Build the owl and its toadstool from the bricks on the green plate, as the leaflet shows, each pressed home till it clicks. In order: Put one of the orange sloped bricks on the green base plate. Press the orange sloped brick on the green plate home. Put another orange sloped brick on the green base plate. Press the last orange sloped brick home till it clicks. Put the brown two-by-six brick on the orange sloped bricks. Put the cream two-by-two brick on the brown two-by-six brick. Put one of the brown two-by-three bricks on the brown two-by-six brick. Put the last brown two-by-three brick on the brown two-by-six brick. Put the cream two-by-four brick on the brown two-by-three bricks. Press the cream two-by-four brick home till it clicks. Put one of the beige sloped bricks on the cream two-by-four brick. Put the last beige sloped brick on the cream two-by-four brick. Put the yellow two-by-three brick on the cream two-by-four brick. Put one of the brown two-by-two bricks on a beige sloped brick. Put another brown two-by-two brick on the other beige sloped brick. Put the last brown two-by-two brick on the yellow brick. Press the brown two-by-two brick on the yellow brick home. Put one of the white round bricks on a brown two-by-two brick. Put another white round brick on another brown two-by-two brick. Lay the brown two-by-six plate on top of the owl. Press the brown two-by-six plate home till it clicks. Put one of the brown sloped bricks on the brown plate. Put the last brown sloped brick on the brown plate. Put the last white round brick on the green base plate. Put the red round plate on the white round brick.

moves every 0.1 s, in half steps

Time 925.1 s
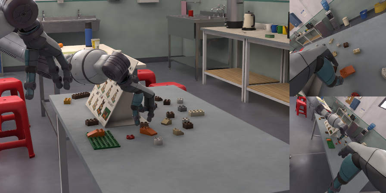C514 R431571567500600500544500590119t521486652i530630654m506630655e328566513 L496630699500600500431500428027t521475653i522409655m509446593e395583761

L516534479t500497500i500503500
L512528486t501488498i502511498m500500498
L507520491t500498500i500502500m500499500
L502514499t500494499i500506499m500500499
L500508500t499502501i499498501m500500502
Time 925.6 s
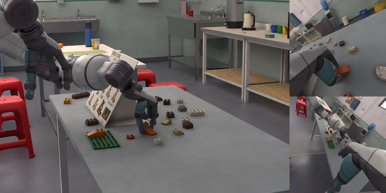C514 R431571567500600500544500590119t521486652i530630654m506630655e328566513 L499637696500600500431500428016t522467653i523417654m509446592e396585756

L500506500t500498501i500502501m500500501
Lt500496499i500504499
Lt502481495i503519495m500500497
Lt503470490i505529490m500501496
L498498501t503470490i505529490m500500496
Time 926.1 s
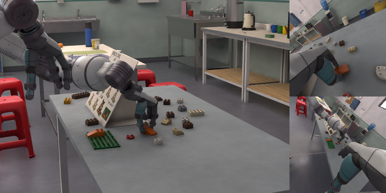C514 R431571566500600500544500590119t521486652i530630654m506630655e328566513 L499637696500600500431500428012t522465653i523419654m509446589e395585756

L500486500t503470490m500500496
L499472498500502500500t503471490m500500496
L492458495500512500500t503472491i504527491m500500496e507480524
L480452489500528500500t503474492i504525492m500500496
L466456481501550502500t503476492i504524492m500500496
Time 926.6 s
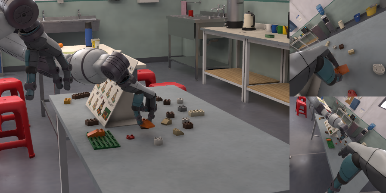C514 R431571566500600500544500590119t521486652i530630654m506630655e328567513 L496628694501600501421501439012t521464653i523419654m509446583e396582761

L449472472501570502500t503478493i504522493m500500496
L441486467498582501500t502480494i503520494m500499497e469488585
L438496465497586502500i503519494e466482585
L438498465498588504500t503481495m500498499e470480576
L439500464499588503500i503518495m500499499e474478566
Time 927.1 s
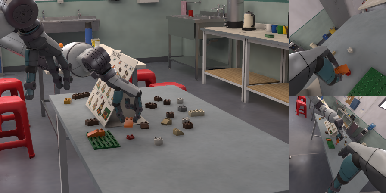C514 R431571567500600500544500590119t521486652i530630654m506630655e328567513 L480625685500600502400500509013t521465653i523419654m509444579e389578781

L439502464497588502500e480474556
L439500464497588502500e486466548
L438500465498588504500t502482495
L438502465498586504500
L443502466498582504500t502483495i502517495
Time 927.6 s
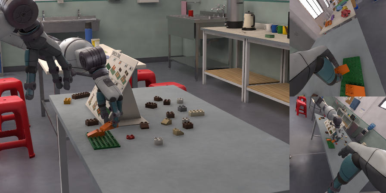C514 R431571567500600500544500590119t521486652i530630654m506630655e328566513 L464625676501600502437499577013t522465653i524419654m509444579e386570791

L448508468498576504500
L461514474498560504500
L473520481498542504500
L486514492498522504500t502481495i503519495
hold
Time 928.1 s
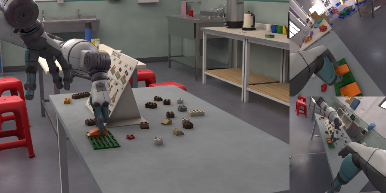C514 R431571566500600500544500590119t521486652i530630654m506630655e328566513 L456629671500600501472499596013t522464653i523419655m509444579e389568790

hold
hold
L501514502496500500500t502483495i502517495
L503524505493500500500t502484496i502516495
L503528505t502485496i502515496
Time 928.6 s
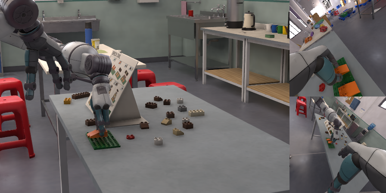C514 R431571566500600500544500590119t521486652i530630654m506630655e328567513 L456631671500600498472502596013t522465653i523419655m509444579e387570790

L503518501e497504502
L499516498t502484496i502516496
L499514498
L497510502
hold
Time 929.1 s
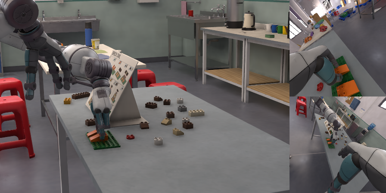C514 R431571566500600500544500590119t521486652i530630654m506630655e328567513 L456635671500600497472503596013t522465653i523418655m509444579e387571790

L497504499t502486497i502515496
L501504495i502514496
L502504496t502486497
L505504501t502483495i502516495
L502506503t503473491i504525491m500500501
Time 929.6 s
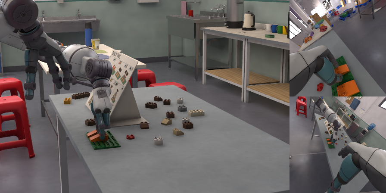C514 R431571566500600500544500590119t521486652i530630654m506630655e328567513 L457635671500600497472503596013t522465653i523419654m509444579e387571790

L498508501t503470490i505528490
L497516499t503469489i505529489
L497524499m500500499
L497522499500500500500
L497520499
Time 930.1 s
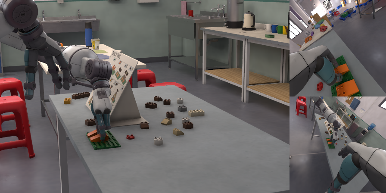C514 R430571567500600500544500590119t521486652i530630654m506630655e328566513 L457636671501600497472503596012t522464653i523419654m509444579e386572790

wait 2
L497514499t501484496i502515496
L497510499t500499500i500501500
L497506499t500501500i500499500
L497504499
L499502498t501500500
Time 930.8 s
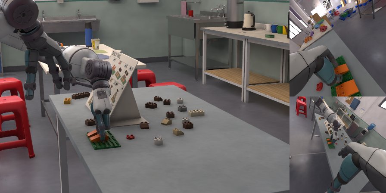C514 R431571566500600500544500590119t521486652i530630654m506630655e328567513 L457636671500600497472503596015t521466653i523417655m509444578e386572790

L500500500t501500500i500499500
Lt501503500i500497500
Lt501503500i500497500
Lt500503500m500500501
L500498500t500502500m500501506
L500492500m500500507
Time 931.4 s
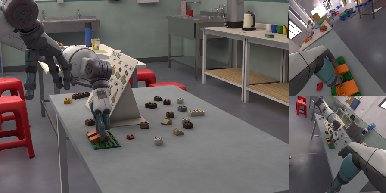C514 R431571566500600500544500590119t521486652i530630654m506630655e328567513 L457636671500600497472503596020t522470653i523414655m509444579e386572790

L500484500m500500507
L500474500m500500507
L501470497m500501506
L502476487497500499500m500501504e510488497
L504484475495500499500
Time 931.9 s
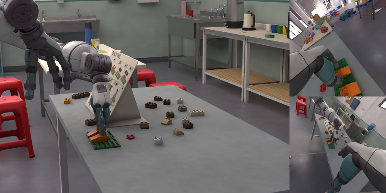C514 R431571567500600500544500590119t521486652i530630654m506630655e328567513 L457630670501600497472504596021t522470653i523413655m509446591e387569790

L507492468m499500502
L507500468496500498500
L505508481
L501518495
L500524500
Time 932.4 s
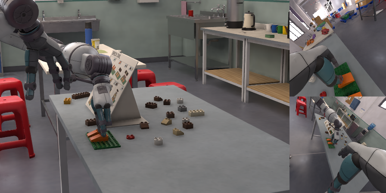C514 R431571566500600500544500590119t521486652i530630654m506630655e328567513 L458630664502600494472506596021t522470653i523413655m508446593e389571787

L498532501
L498538501t499502501i499500500
L498548501t499502501
L499548503498500501500
Lt500504502
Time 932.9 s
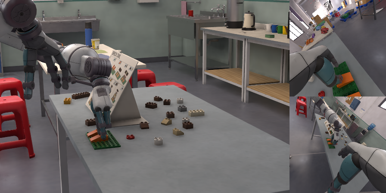C514 R430571567501600500544500590119t521486652i530630654m506630655e328566513 L458632664502600495472505596019t521469652i522413655m508446593e389572785

L501546502
Lt500505502
L501544502t500506502
L502532499
L501516495t499507503e491510505
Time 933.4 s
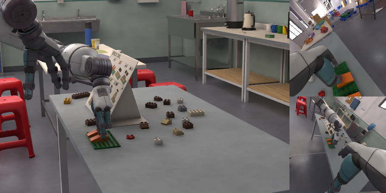C514 R430571567500600500544500590119t521486652i530630654m506630655e328567513 L458632664501600497472504596020t522469652i522413655m508446593e390572785

L502500492
L502484496495500499500t500508502i500498500
L496474516503498501500t500507500i500496500
L486470543508496502500t500503499
L471476577508494502500t500498499
